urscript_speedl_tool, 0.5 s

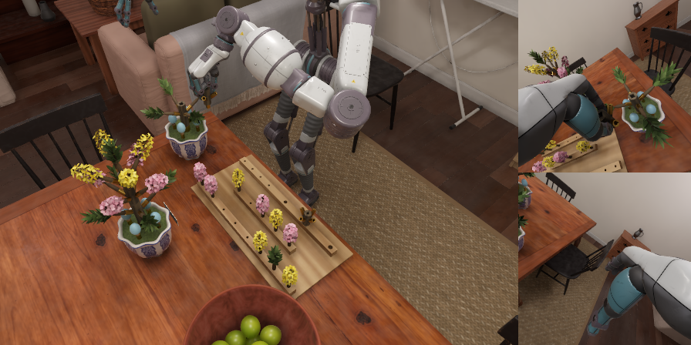R -495 752 1497, 0 100 0, -75 0 -66, 119, tips 21 -14 152, 30 130 154, 6 130 155. L -188 791 1039, -1 100 1, 77 0 63, 12, tips 21 -34 153, 23 -77 155, 9 -56 79. Base. Camera 1866, -1 76 65, 100 1 0

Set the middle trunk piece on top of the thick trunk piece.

speedl(in_tool([0.000, 0.000, 0.000, 0.00, 0.00, 0.00]), a=5) # right
rq_move(0) # right
set_thumb([0.000, 0.000, 0.000]) # right
set_index([0.000, 0.000, 0.000]) # right
set_middle([0.000, 0.000, 0.000]) # right
speedl(in_tool([0.153, -0.096, -0.019, 0.00, 0.00, -0.02]), a=5) # left
rq_move(255) # left
set_thumb([0.000, 0.000, 0.000]) # left
set_index([0.000, 0.000, 0.000]) # left
set_middle([0.000, 0.000, 0.000]) # left
set_base([0.000, 0.000, 0.000])
